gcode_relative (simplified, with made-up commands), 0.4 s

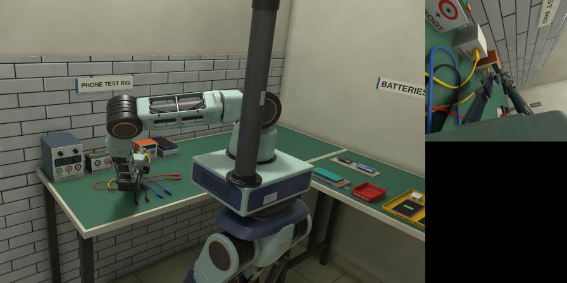R 595 46 80, 79 -61 -4, 1 -5 100, 21. Base. Camera -620 714 657, 71 -61 -34, -63 -77 8

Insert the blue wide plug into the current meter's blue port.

G91 G1 X-20.2 Y4.9 Z15.0 A10.0 B-9.7 C-10.7 S21.0
